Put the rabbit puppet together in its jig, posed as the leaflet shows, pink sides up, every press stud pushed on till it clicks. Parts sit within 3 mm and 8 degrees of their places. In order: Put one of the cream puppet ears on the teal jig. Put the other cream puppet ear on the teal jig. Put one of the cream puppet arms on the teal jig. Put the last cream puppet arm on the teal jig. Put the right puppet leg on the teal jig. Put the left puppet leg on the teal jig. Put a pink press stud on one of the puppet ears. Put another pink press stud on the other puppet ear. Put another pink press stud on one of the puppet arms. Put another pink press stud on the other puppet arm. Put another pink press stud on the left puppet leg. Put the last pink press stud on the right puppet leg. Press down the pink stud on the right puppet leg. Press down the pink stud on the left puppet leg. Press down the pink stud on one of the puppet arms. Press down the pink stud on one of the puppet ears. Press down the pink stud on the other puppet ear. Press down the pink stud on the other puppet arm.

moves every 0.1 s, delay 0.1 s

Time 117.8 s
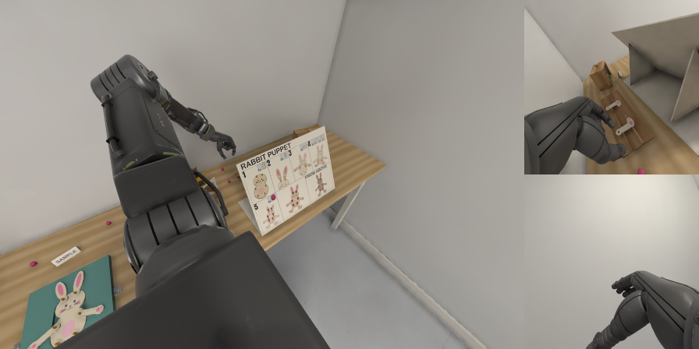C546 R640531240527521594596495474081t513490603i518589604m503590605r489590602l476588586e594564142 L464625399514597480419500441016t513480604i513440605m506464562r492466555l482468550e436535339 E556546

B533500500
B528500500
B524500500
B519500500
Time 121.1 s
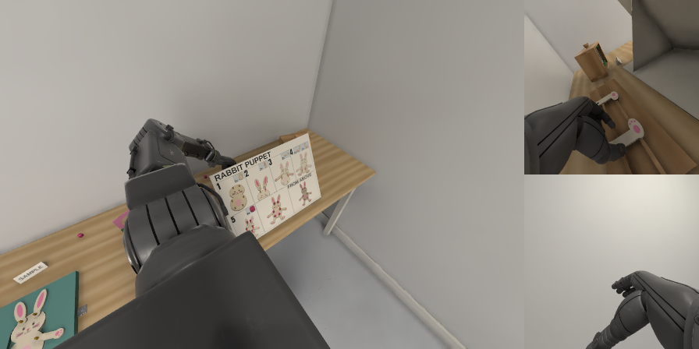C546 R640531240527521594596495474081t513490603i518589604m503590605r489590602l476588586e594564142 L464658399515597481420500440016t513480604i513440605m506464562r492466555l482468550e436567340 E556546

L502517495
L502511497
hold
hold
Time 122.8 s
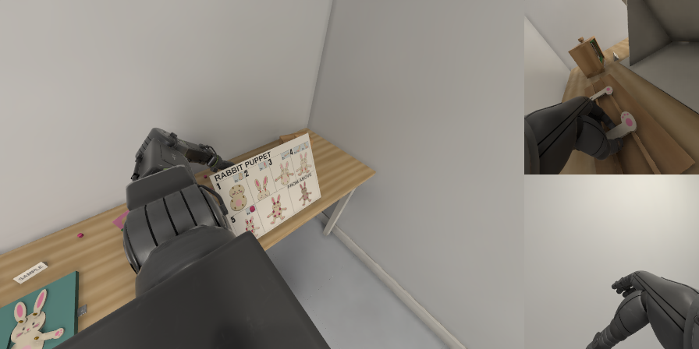C546 R641531240527521594596495474081t513490603i518589604m503590605r489590602l476588586e594564142 L465663398514597481420499440005t513472604i513446605m506463560r492466553l482468548e437573339 E556546

Lm500500497r500500498l500500498
Lr500500498l500500498
hold
Lm500500498r500500498l500500498
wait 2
L499489499m500499498r499499499l500499499
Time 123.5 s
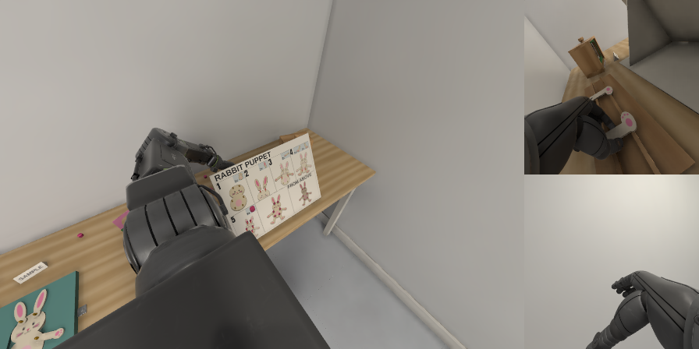C546 R640531240527521594596495474081t513490603i518589604m503590605r489590602l476588586e594564142 L465663398514597481420499440005t513472604i513446605m506463555r492467549l482467545e437573339 E556546

L499478499
L499461499
L500447499
L500436498r500499499l500499499
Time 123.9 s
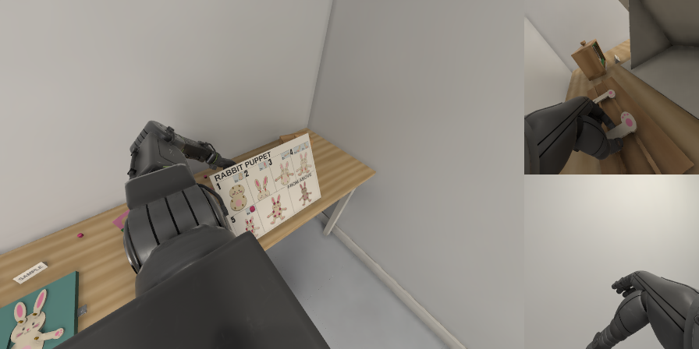C546 R640531240527521594596495474081t513490603i518589604m503590605r489590602l476588586e595564142 L465658398514597481420500440006t513472604i513446605m506462553r491466548l482467544e435567340 E556546

L500431498
L500434498
L499442498
L499456498
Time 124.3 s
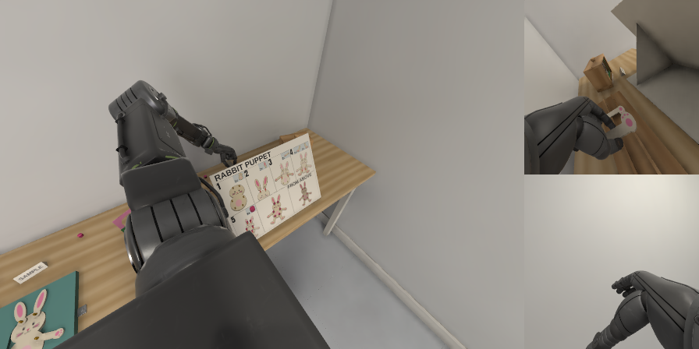C546 R641531240527521594596495473081t513490603i518589604m503590605r489590602l476588586e594564142 L465637398514597481420500440006t513472604i513446605m506462553r491465547l482466543e436544342 E556546

L499469499
L499483499
hold
hold
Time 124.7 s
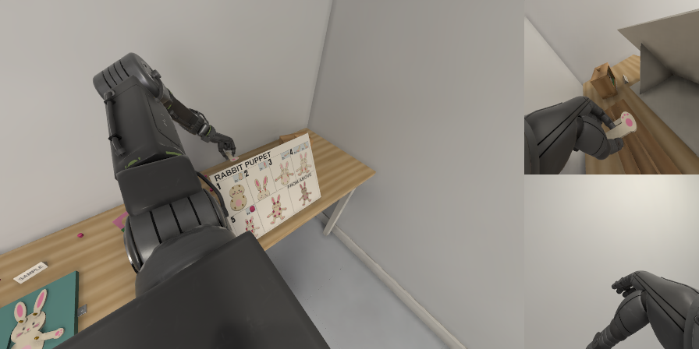C546 R640531240527521594596495474081t513490603i518589604m503590605r489590602l476588586e594564142 L465626398514597481420500440006t513472604i513446605m506462553r491465547l482466543e438534340 E556546

hold
B499500501
B492499509
B480497523
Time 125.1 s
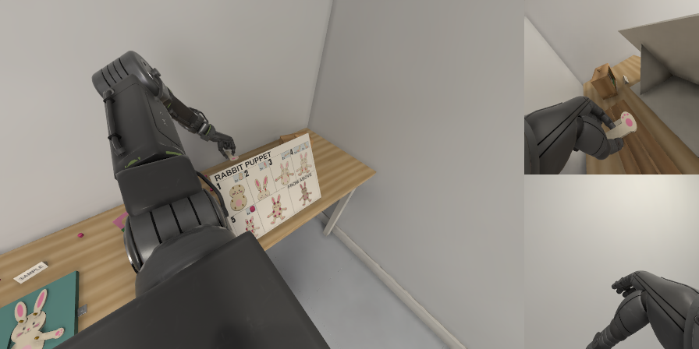C546 R640531240527521594596495474081t513490603i518589604m503590605r489590602l476588586e594564142 L464625398514597480420499440006t513472604i513446605m506462553r491465547l482466543e438534340 E556546

B465495540
B452492554
B444490564
B440489569
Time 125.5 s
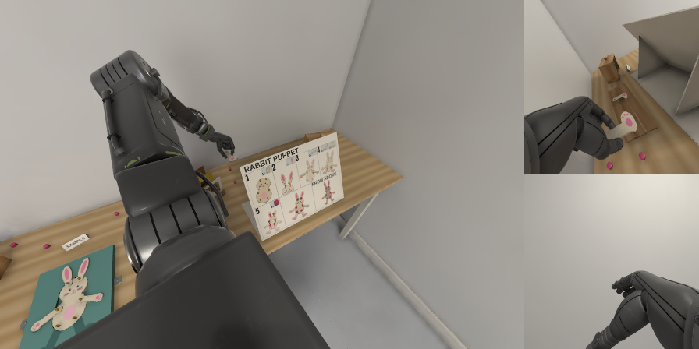C546 R639530239527521594596495474081t513490603i518589604m503590605r489590602l476588586e593563140 L463625398514597480420499440006t513472604i513446605m506462553r491465547l482466543e442533342 E556546

B440489569
B444490564
B452492555
B464494542
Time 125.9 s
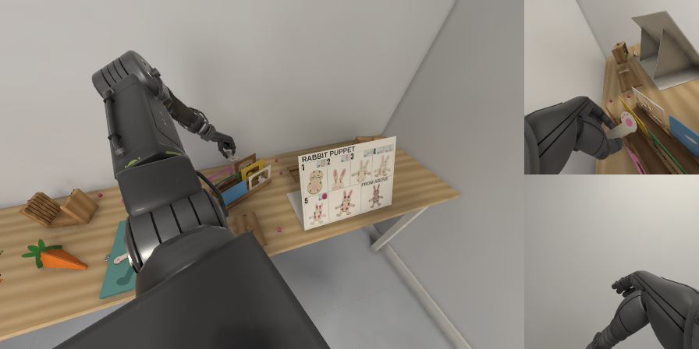C546 R641530240527521594596494474081t513490603i518589604m503590605r489590602l476588586e596564142 L465625398514597481420500440006t513472604i513446605m506462553r491465547l482466543e444534343 E556546

B478496526
B490500512
B491506512
B482513526
